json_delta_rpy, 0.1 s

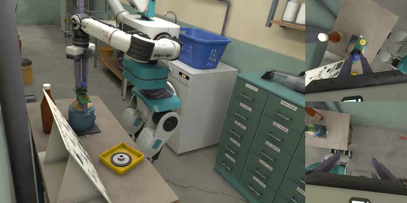R 340 -278 1206, 0 0 -100, 0 -100 0, 128. L 434 154 997, 0 0 -100, -82 -57 0, 30. Base. Camera 699 1192 1432, -47 -77 -43, -87 48 11

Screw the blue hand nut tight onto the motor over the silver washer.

{"left": {"rotation": {"roll": 0.0, "pitch": 0.0, "yaw": -11.3}, "grip": 0.00}}
